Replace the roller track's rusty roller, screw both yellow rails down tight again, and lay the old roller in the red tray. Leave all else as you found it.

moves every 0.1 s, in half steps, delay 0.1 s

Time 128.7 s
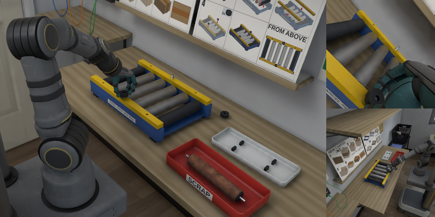C534 R472669518500600500575500566027t514518604i518557606m503558605e433586432

R491500448t500496500i499500500m500501500
R487500441t500494500i499502499m500505499
R479500445t499490500i498503498m501511499
R466502464t499493500
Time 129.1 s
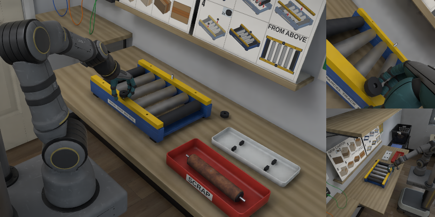C534 R471669512501600501575499566040t514514605i518573606m503560606e429586427

R455502484t499496500m501507500
R450500511i501493500m500502500
R452498531i503494500
R463500550i504497500
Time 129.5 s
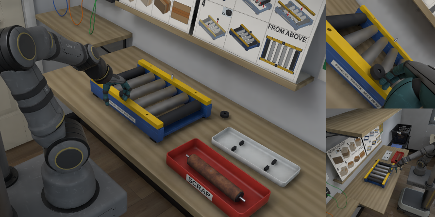C534 R464669508501600500576499565049t513508605i514568604m503571605e423588423

R479502555i503501500
R501504552i501502501
R522504541m502510502
R541504520i500502501m501512502
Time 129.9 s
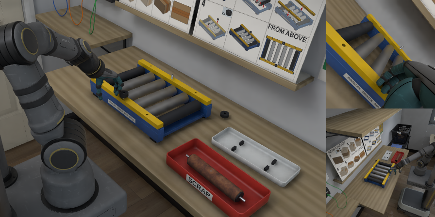C534 R460669516501600500576499565045t513508605i518569605m503563604e425587428

R552504499m500513502
R553502475m499511501
R548502457
R525500449m498500500
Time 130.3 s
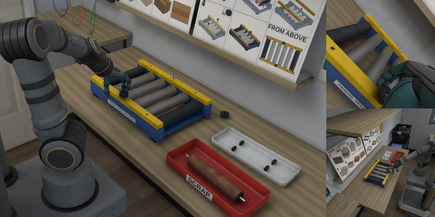C534 R467669517500600500575500566053t513508605i518571605m506577606e429586431

R507500448m499496500
R486500457i498493500m499494500
R468500472i498488500
R454500494i500487500
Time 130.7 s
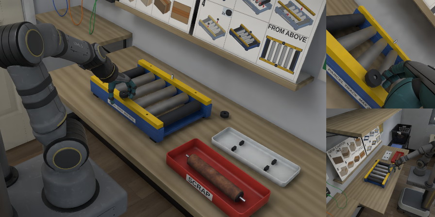C534 R470670508500600500576500565056t513508605i516579605m503573606e425587424

R449500517i501487500
R454500539i503492500m500499500
R471500548i502500501
R487502555i501504501m502502500
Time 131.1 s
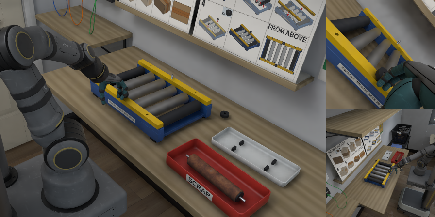C534 R463669509501600500576499565047t513508605i516565605m501569605e423588424

R507504552i501505501m502507501
R530506534m502511501
R547504514i500502500m502513502
R553504489m501513502
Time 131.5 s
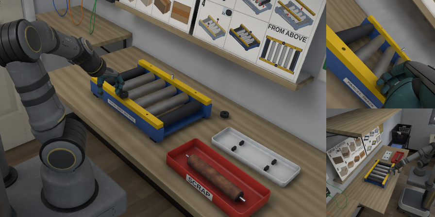C534 R461669518501600500575499566046t513508605i518569606m504564604e426587431

R554502469m500510501
R540502454m497504500
R521500449m499499500
R499500450m498495500
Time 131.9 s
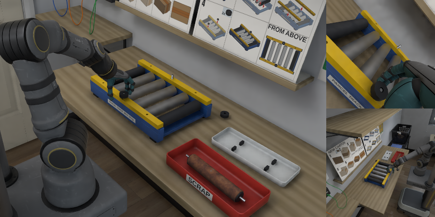C534 R470670514500600500575500566056t513508605i519576605m505577606e428586428

R480500459i499491500m499494500
R461500480i500489500
R452500501i501488500
R449500525i502490500
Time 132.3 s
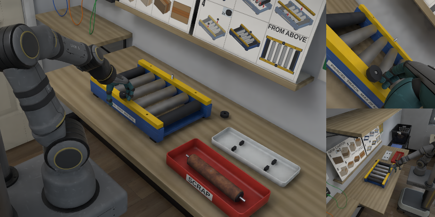C534 R468670508500600500576500565053t513508605i515574605m504572606e424587423

R456500542m500499500
R475500551i502500500m501500500
R493502556i501504500m502504500
R519504547i501505500m502509501
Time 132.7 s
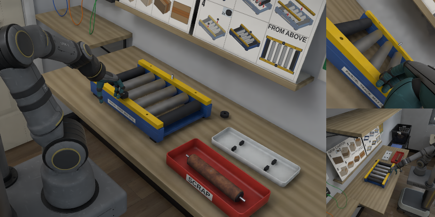C534 R460670513501600500576499565044t513508605i518565605m503563604e423588428

R538504528i500504500m501511501
R550504503m501512502
R551504485m500510501
R541502480i500501500m498507501
